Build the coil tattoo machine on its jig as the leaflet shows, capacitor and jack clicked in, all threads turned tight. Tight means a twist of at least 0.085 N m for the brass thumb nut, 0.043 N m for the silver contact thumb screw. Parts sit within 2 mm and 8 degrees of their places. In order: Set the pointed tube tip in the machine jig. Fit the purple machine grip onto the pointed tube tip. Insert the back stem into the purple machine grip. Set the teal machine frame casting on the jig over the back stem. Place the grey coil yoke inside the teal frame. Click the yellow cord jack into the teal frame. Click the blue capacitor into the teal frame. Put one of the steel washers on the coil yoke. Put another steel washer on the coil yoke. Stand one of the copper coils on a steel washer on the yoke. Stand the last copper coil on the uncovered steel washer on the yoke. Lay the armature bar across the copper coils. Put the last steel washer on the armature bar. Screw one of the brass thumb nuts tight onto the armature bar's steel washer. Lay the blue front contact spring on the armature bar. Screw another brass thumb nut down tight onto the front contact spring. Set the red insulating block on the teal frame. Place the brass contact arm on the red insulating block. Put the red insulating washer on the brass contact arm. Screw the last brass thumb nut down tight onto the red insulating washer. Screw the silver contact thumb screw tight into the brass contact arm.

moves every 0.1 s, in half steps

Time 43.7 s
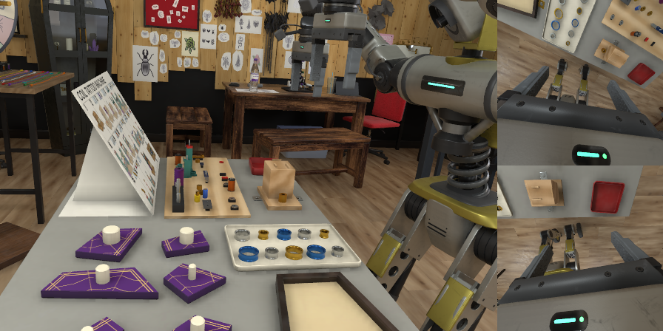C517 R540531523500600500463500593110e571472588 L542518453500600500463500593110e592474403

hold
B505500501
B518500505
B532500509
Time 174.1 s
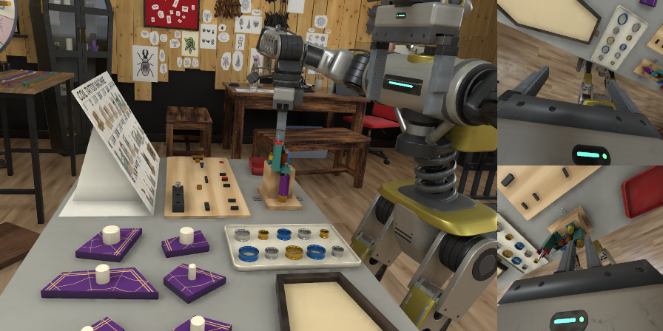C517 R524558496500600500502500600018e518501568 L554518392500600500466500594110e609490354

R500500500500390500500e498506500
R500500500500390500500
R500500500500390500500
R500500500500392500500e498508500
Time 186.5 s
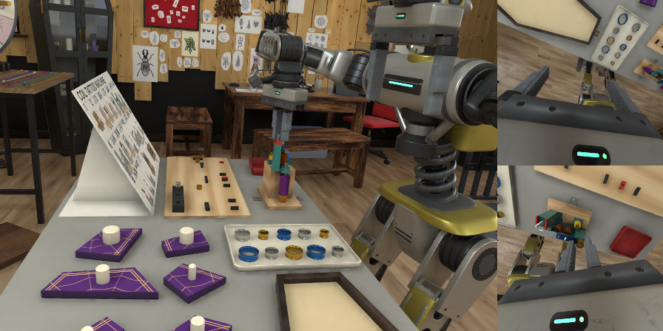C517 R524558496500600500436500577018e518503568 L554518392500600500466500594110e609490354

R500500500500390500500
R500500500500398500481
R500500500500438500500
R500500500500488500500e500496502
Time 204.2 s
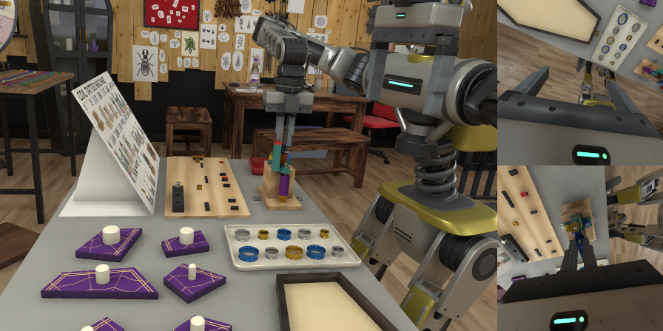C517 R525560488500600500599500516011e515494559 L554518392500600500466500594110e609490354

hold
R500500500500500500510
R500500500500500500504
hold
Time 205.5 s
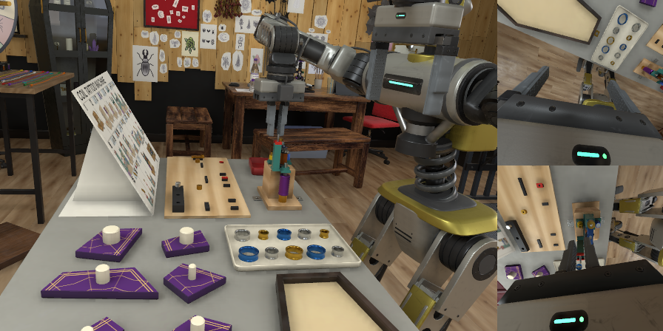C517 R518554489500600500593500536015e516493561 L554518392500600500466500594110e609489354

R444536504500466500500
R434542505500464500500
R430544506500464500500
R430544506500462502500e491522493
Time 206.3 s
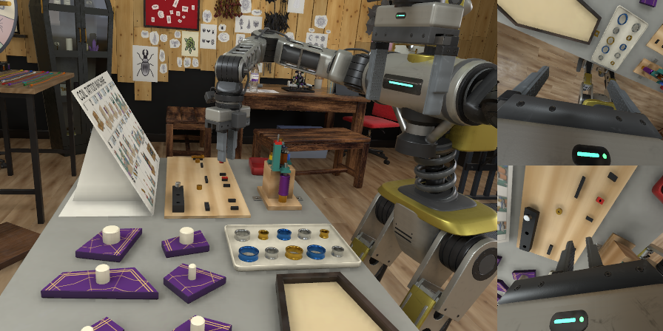C517 R489573490501600500562500579022e512504558 L554518392500600500466500594110e609489354

R432544505500464502500
R436542505500464500500
R450534503500470500500
R466526503500476502500
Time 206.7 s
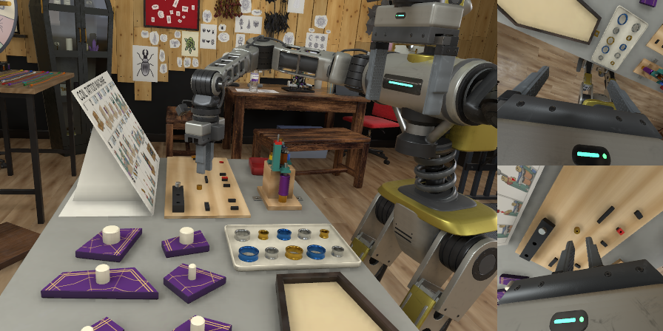C517 R477581491501600500541499591022e509509554 L554518392500600500466500594110e609489354

R480522501500484502500
R490520501500490502500
R496514501
R500508500500496500500
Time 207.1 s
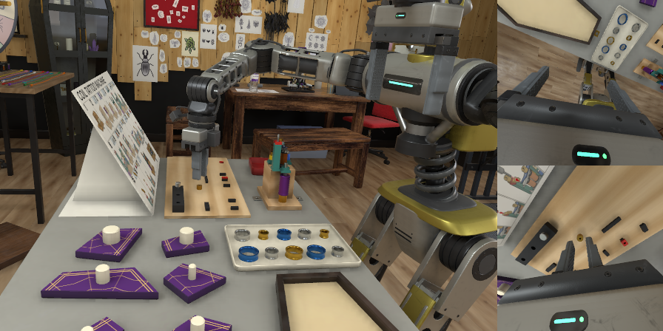C517 R475585492500600500535500594022e509511552 L554518392500600500466500594110e609489354

hold
hold
hold
R500514500
R500526500498502500500
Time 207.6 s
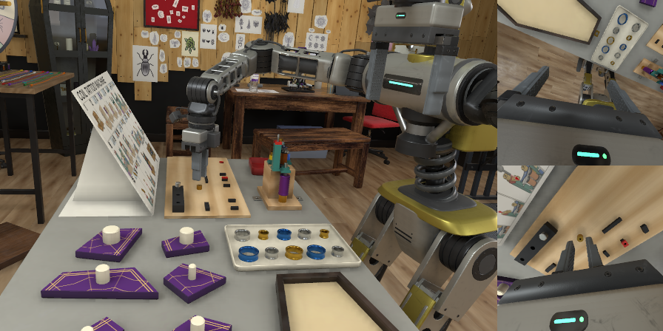C517 R475586491500600500534500594022e508512552 L554518392500600500466500594110e609489354

R500530500
R500524500500500500500
R502514498
hold
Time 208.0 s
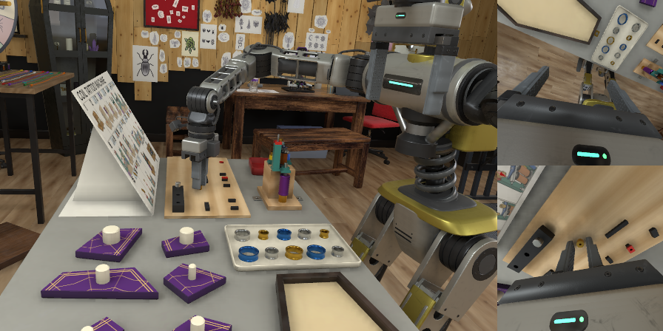C517 R475591491500600500534500594022e508514552 L554518392500600500466500594110e609489354

R500500500
R500500502500500500477
hold
R500500500
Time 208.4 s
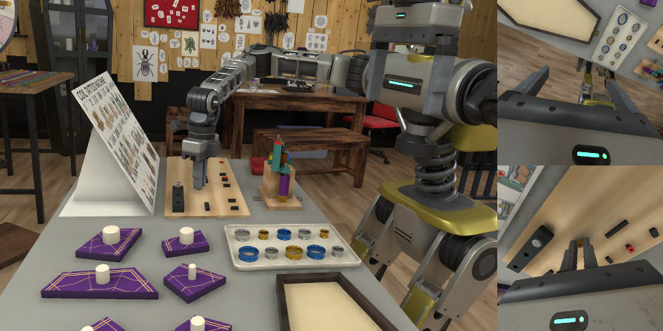C517 R475591491500600500534500594012e508514552 L554518392500600500466500594110e609489354

hold
hold
hold
R506480499500496500500
R512462500500490500500
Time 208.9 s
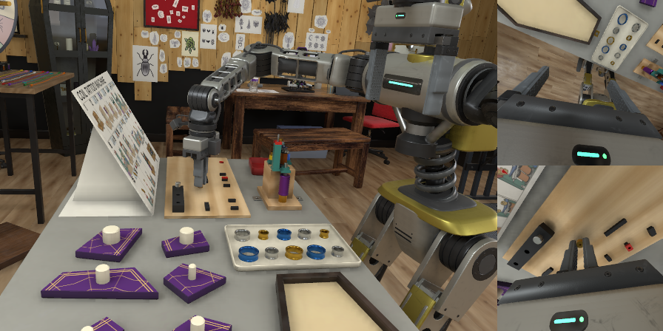C517 R476589491500600500532500595012e508513552 L554518392500600500466500594110e609489354

R524458499500480500500
R538464499500472500500
R552458499500468500500e511474521
R566452497500464498500e513470522
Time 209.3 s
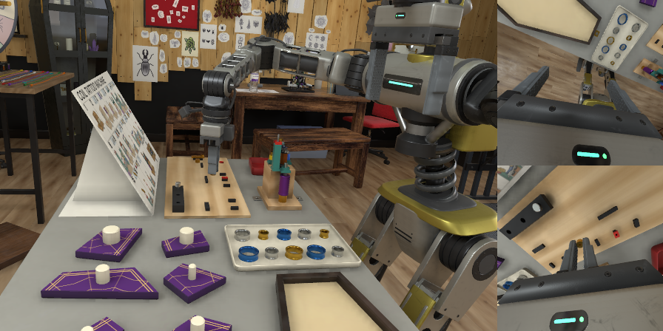C517 R485579491500600500512500599012e510509556 L554518392500600500466500594110e609489354

R572448498500462498500
R572448498500462500500
R572448498502462500500
R572448496502460498500
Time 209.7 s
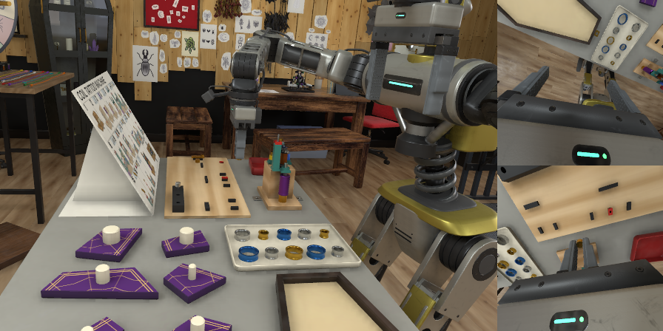C517 R501568491499600500482500598012e513504561 L554518392500600500466500594110e609490354

R570448496500462498500
R570448496500462500500
R572448496500462500500
R570450496500462498500e508470499
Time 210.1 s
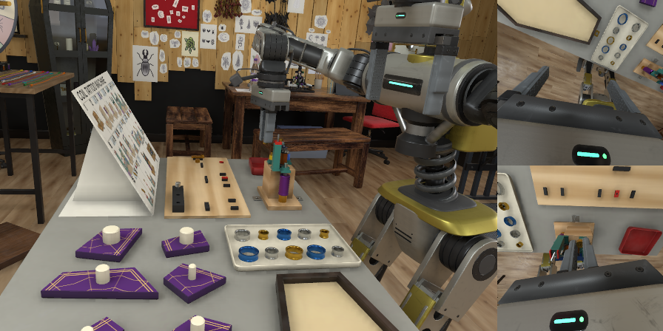C517 R516557490499600500455500589012e515499562 L554518392500600500466500594110e609490354

R556460498500466498500
R542474498502472500500
R526494498502480500500
R514508498500488498500
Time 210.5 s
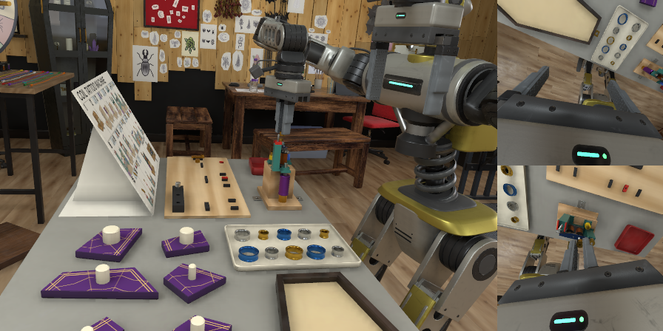C517 R524552490500600501440499580012e516495561 L554518392500600500466500594110e609490354

R506512499498494498500
R502510500
R500504500500500500500
hold
hold
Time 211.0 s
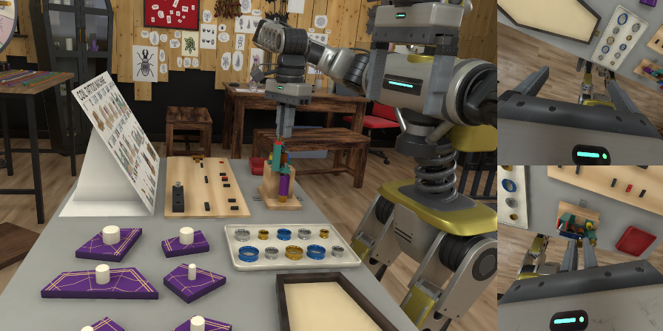C517 R525554490500600500438500578012e515496561 L554518392500600500466500594110e609490354

R500504500
R500508500
R500512500
R500512500
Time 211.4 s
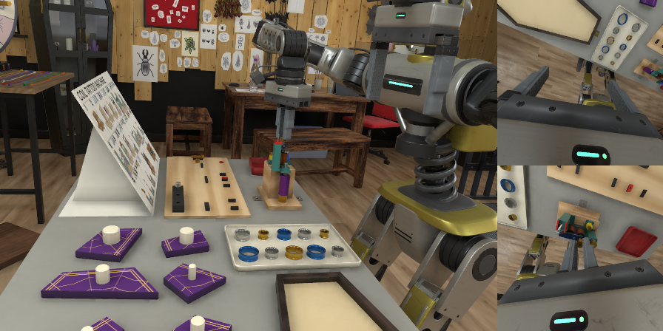C517 R525556490500600500438500578012e515497561 L554518392500600500466500594110e609490354

R500512500
R500510500
R500506500
hold
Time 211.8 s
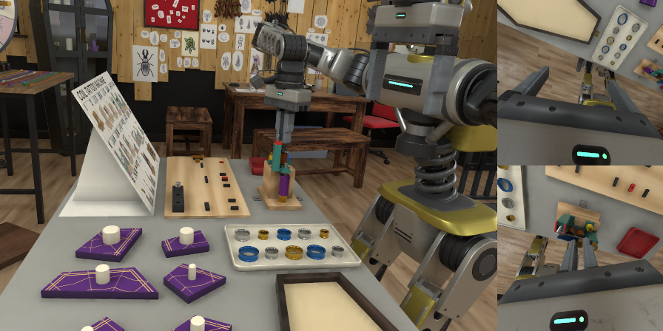C517 R525558490500600500438500578012e515498561 L554518392500600500466500594110e609490354

R500502500
hold
R500502500500502500500
R500502500500534500500
R500502500500576500500e502490502
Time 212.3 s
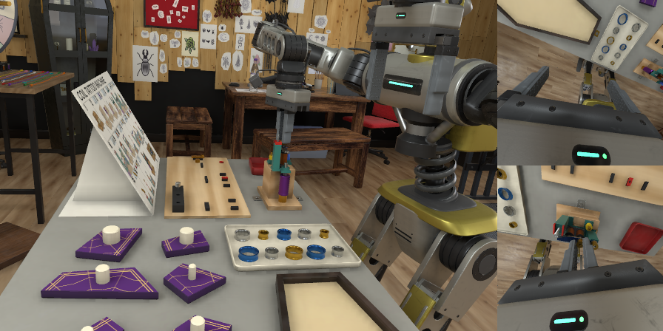C517 R525558490500600500452500588012e515498561 L554518392500600500466500594110e609490354

R500502500500602500500
R500502500500608500500
R500502500500606500500e504486499
R500502500500606500500
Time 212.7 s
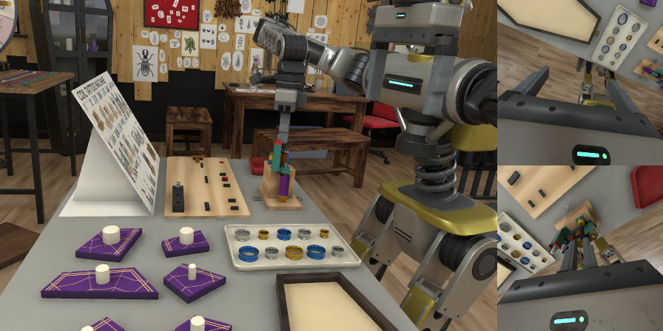C517 R525558490500600500528500596012e515495561 L554518392500600500466500594110e609489354

R500502500500606500500
R500502500500606498500e506486497
R500502500500608498500
R500502500500608500500
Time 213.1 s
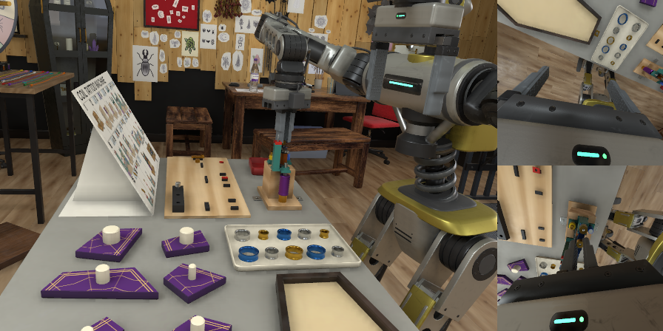C517 R525558490500600500588500547012e516492561 L554518392500600500466500594110e609490354

R500502500500606500500
R500502500500606500500e506484497
R500502500500606500500
R500502500500606500500
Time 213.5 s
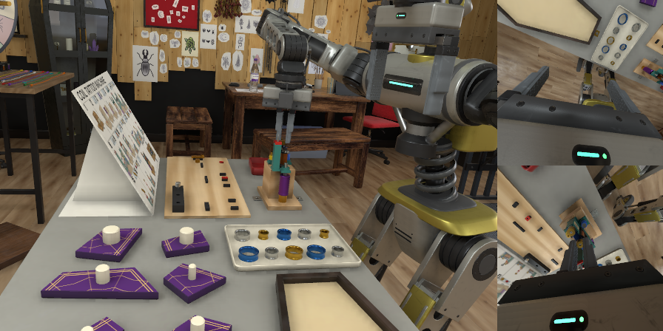C517 R525558490500600500595500470012e517489560 L554518392500600500466500594110e609490354

R500502500500608498500e505484495
R500502500500608498500
R500502500500606500500
R500502500500606500500e507482495
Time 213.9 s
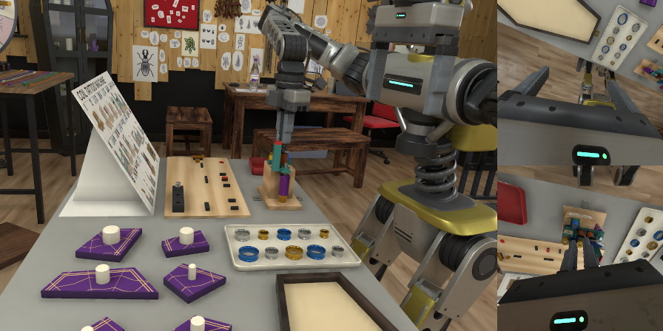C517 R525558490500600500554500416012e518486560 L554518392500600500466500594110e609489354

R500502500500606500500
R500502500500608500500
R500502500500608498500
R500502500500606498500e509480493
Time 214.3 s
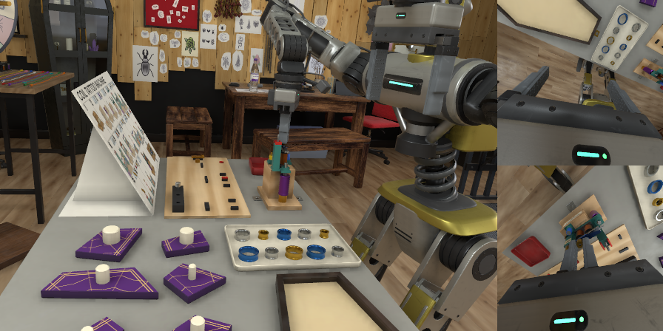C517 R525558490500600500468500405012e520483559 L554518392500600500466500594110e609489354

R500502500500606500500
R500502500502604500500
R500502500500572500500
R500502500500530500500
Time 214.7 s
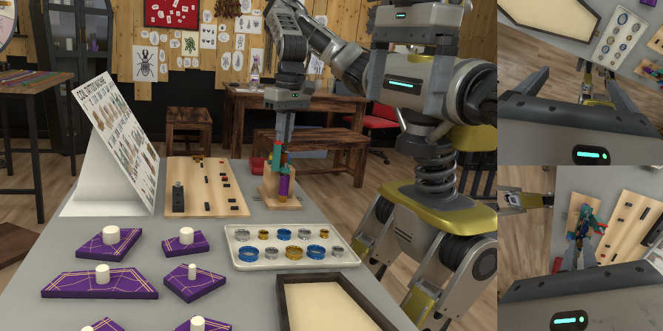C517 R525558490499600500420499441012e522479558 L554518392500600500466500594110e609490354

hold
hold
R500502500500498500510
R500502500500498500506
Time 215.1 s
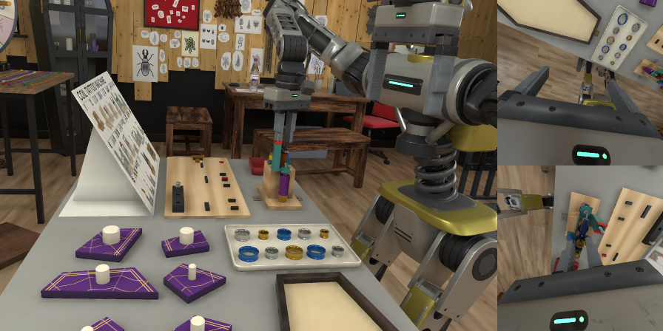C517 R525558490500600500419500441020e522479558 L554518392500600500466500594110e609490354

hold
hold
R500498500500494500500
R500492500500480500500
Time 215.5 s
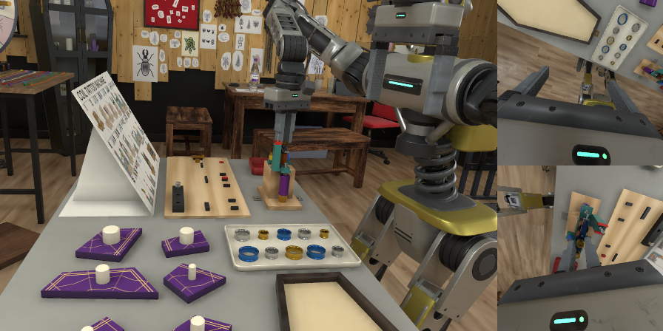C517 R525558490500600500421500438018e522479558 L554518392500600500466500594110e609489354

R500490500500456500500
R500494500500424500500e497508505
R498498500500402500500
R498500500500396500500
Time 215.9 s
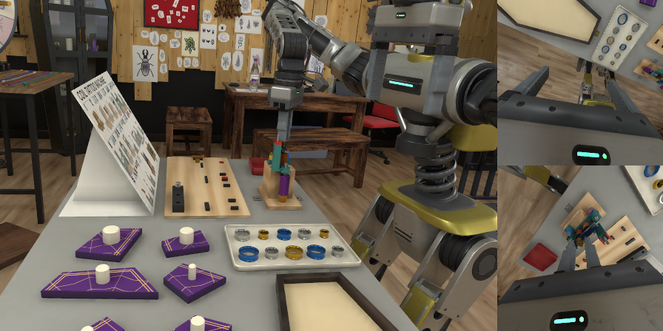C517 R525556490500600500469500405018e521481559 L554518392500600500466500594110e609489354

R500500500500394500500
R502500500500394500500e494514501
R500500500500394500500
R500500500500394500500
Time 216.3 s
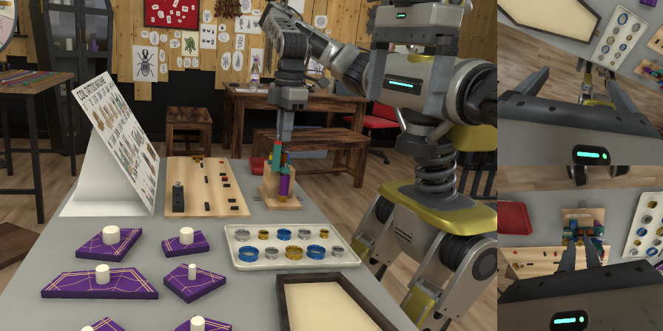C517 R525556490500600500536500407018e519485560 L554518392500600500466500594110e609490354

R500500500500394500500
R500502500500392500500e494514503
R500502500500392500500
R500500500498394500500
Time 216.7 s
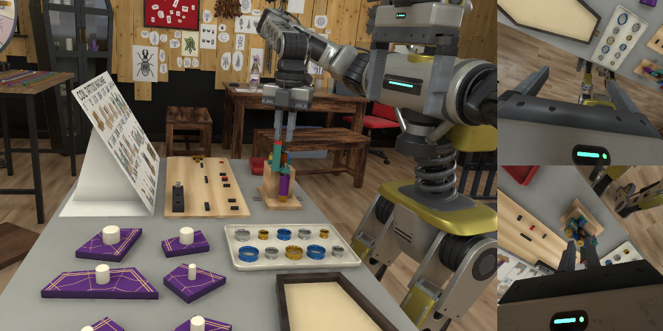C517 R525557490500600500595500470018e518489560 L554518392500600500466500594110e609490354

R500500500498394500500e496512503
R500500500500394500500
R500500500500394500500
R500500500500394500500
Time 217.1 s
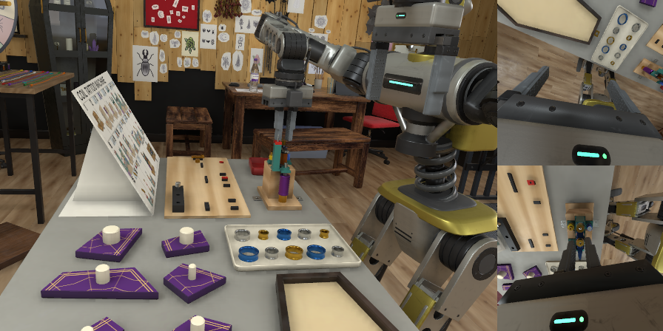C517 R525557490500600500588500547018e516492561 L554518392500600500466500594110e609489354

R500500500500394500500e496512501
R500500500500394500500
R500500500500392500500e498508500
R500500500500392500500
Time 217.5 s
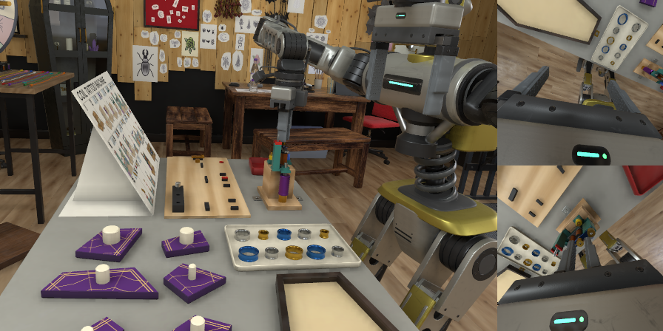C517 R525557490500600500528500596018e516495561 L554518392500600500466500594110e609490354

R500500500500394500500
R500500500500394500500e496510501
R500500500500394500500
R500500500500394500500
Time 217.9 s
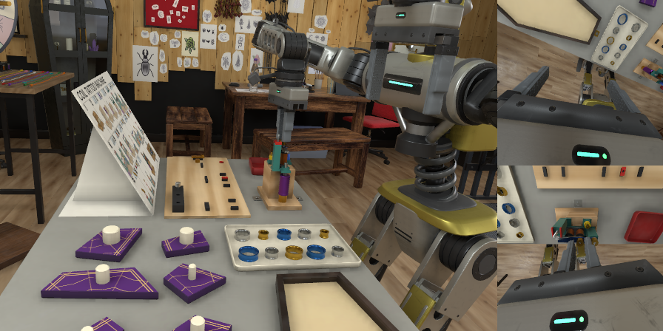C517 R525557490500600500452500588018e515497561 L554518392500600500466500594110e609489354

R500500500500394500500e498508498
R500500500500394500500
R500502500500404500500
R500506500500430500500
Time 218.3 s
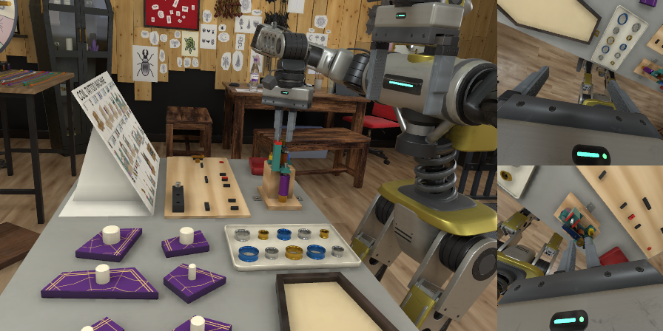C517 R525557490500600500406500534018e514500561 L554518392500600500466500594110e609490354

R500508500500456500500
R500506500
R500502500500496500500
hold
hold
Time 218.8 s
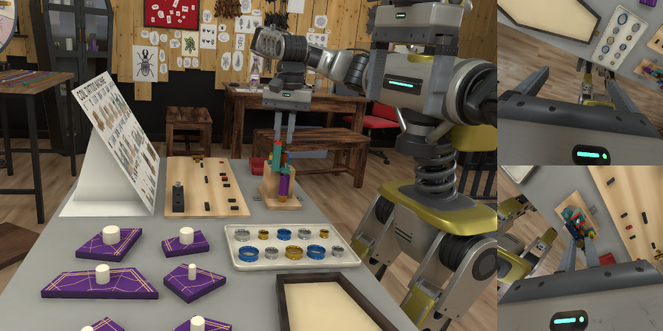C517 R525558490500600500402500521018e514501561 L554518392500600500466500594110e609489354

R500500500500500500482
hold
hold
hold
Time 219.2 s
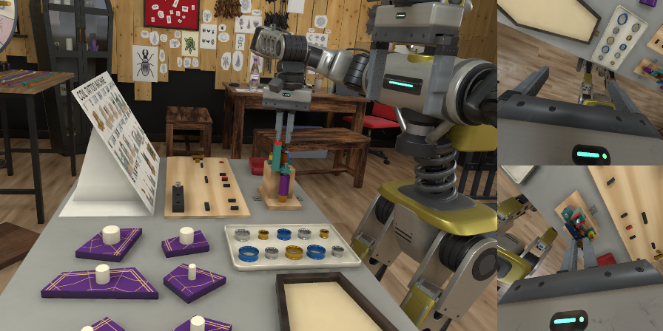C517 R525558490500600500402500521012e514501561 L554518392500600500466500594110e609489354

R500500500500516500500e502492502
R500500500500556500500
R500500500500590500500
R500500500500602500500e504486499
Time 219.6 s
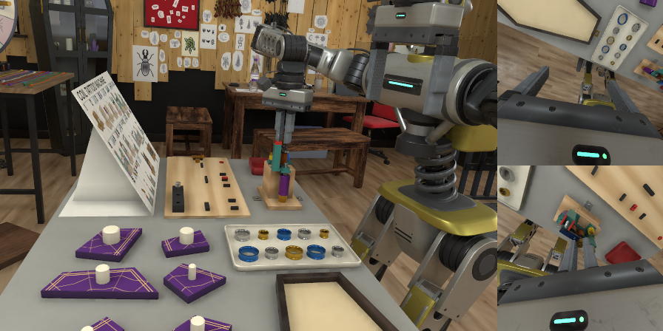C517 R525558490500600500422500562012e514500561 L554518392500600500466500594110e609490354

R500500500500604500500
R500500500500604500500
R500500500500604500500
R500500500500604500500e504486499
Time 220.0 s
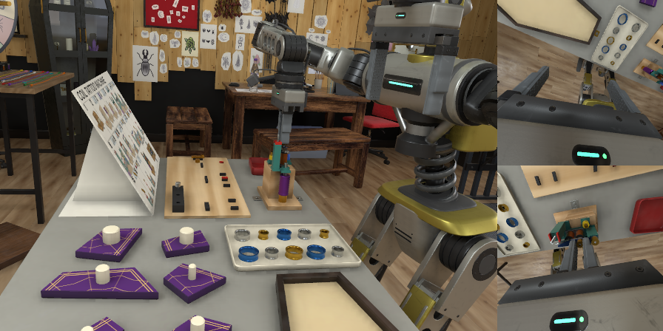C517 R525558490500600500488500599012e515498561 L554518392500600500466500594110e609490354

R500500500500604500500
R500500500500606500500
R500500500500606500500e504488497
R500500500500604500500
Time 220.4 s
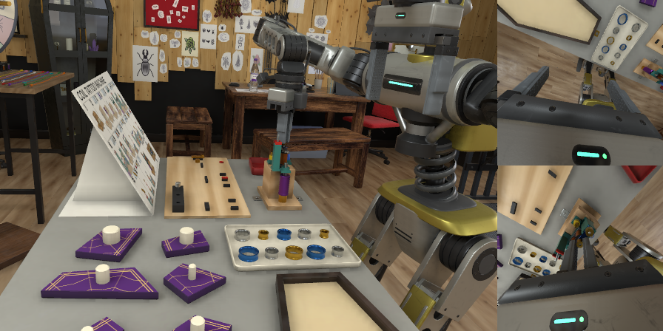C517 R525558490500600500561500579012e516495561 L554518392500600500466500594110e609489354

R500500500500604500500
R500500500500604498500e506484497
R500500500500604498500
R500500500500604500500
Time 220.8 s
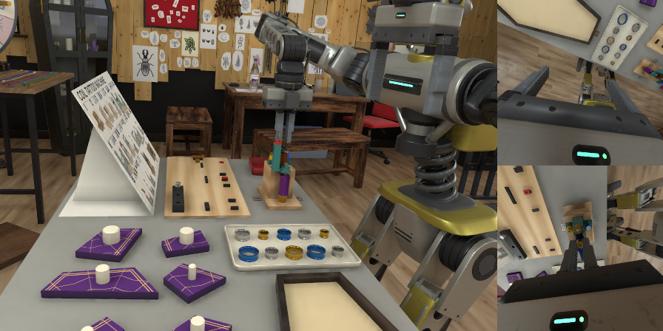C517 R525558490500600500599500514012e517492561 L554518392500600500466500594110e609489354

R500500500502604500500
R500500500502604500500e503484495
R500500500500606500500
R500500500500606500500
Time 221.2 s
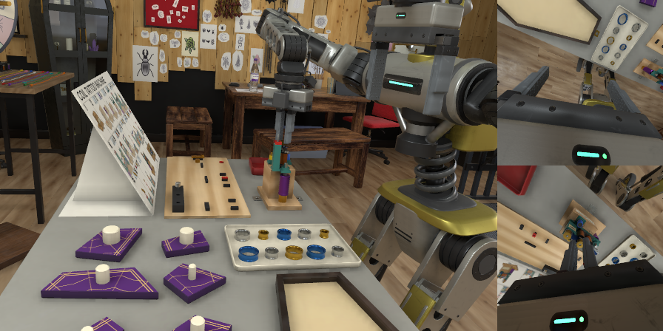C517 R525558490500600500580500440012e517489560 L554518392500600500466500594110e609489354

R500500500500604500500e506484497
R500500500500604500500
R500500500500604500500
R500500500500604500500e507482495
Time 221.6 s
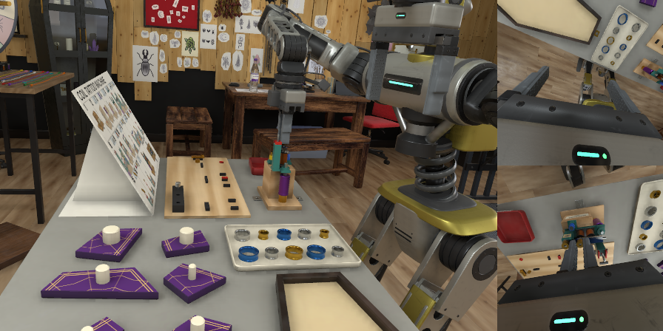C517 R525558490500600500515500401012e518486560 L554518392500600500466500594110e609489354

R500500500500604500500
R500500500500606500500
R500500500500606500500e507480495
R500500500500604500500
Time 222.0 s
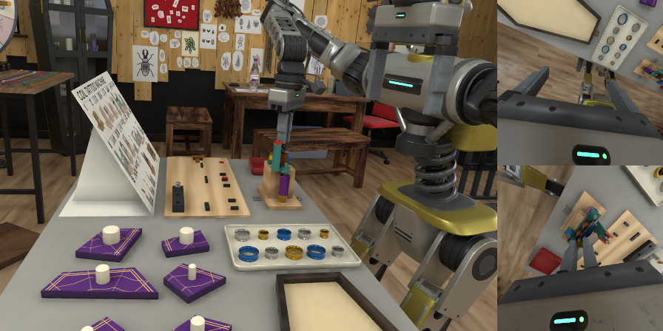C517 R525558490500600500449500414012e520482559 L554518392500600500466500594110e609489354

R500500500500588500500
R500500500500548500500
hold
R500500500500502500500
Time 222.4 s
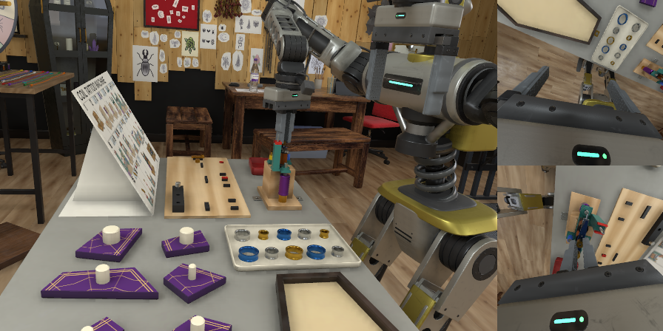C517 R525558490500600500420500441012e521480558 L554518392500600500466500594110e609489354

hold
hold
R500500500500500500510
R500500500500500500506
hold
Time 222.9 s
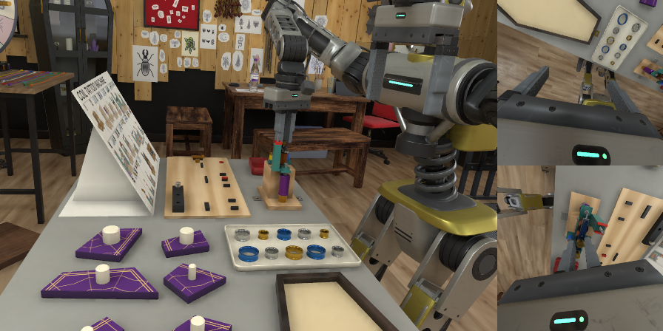C517 R525558490500600500419500441018e521480558 L554518392500600500466500594110e609489354

hold
R500498500500494500500
R500494500500478500500
R500492500500456500500
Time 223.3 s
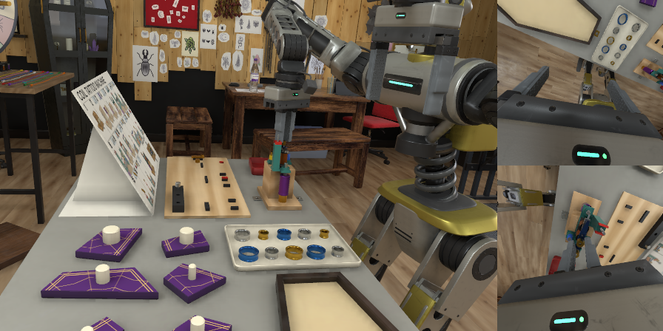C517 R525557490500600500424500435018e521481558 L554518392500600500466500594110e609489354

R500494500500426500500e499508504
R500498500500404500500
R500500500500396500500
R500500500500394500500
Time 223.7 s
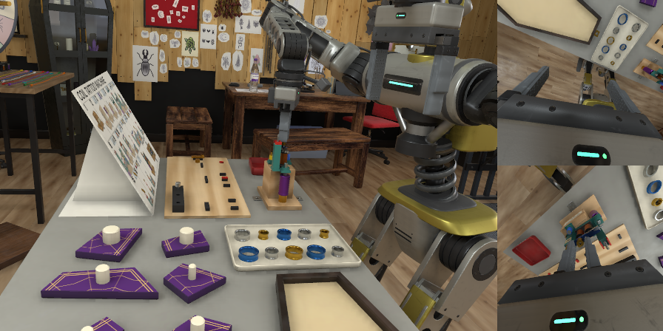C517 R525557490500600500488500401018e520484559 L554518392500600500466500594110e609490354

R500500500500392500500e494514503
R500500500500392500500
R500500500500394500500
R500500500500394500500e494514503
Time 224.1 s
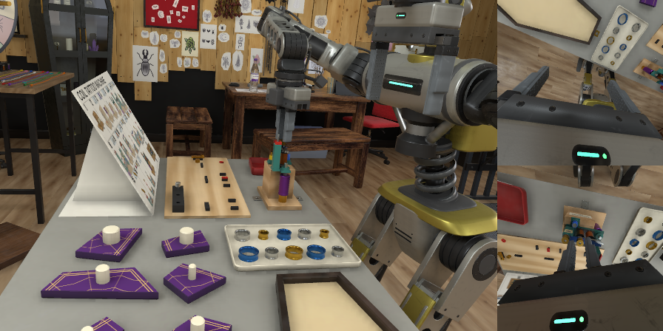C517 R525557490500600500554500416018e518488560 L554518392500600500466500594110e609490354

R500500500500394500500
R500500500500394500500
R500500500500394500500e494514503
R500500500498394500500
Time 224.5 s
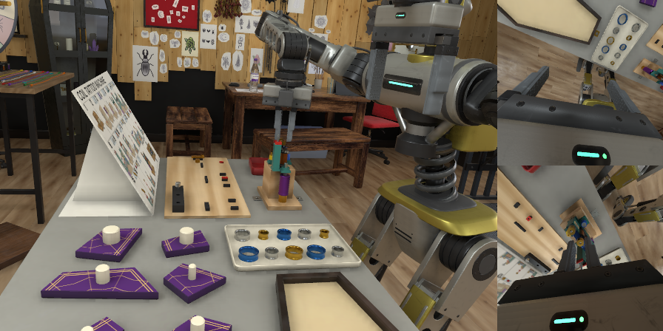C517 R525556490500600500599500489018e517491560 L554518392500600500466500594110e609489354

R500500500500392500500e496510503
R500500500500392500500
R500500500500394500500
R500502500500394500500e496510501
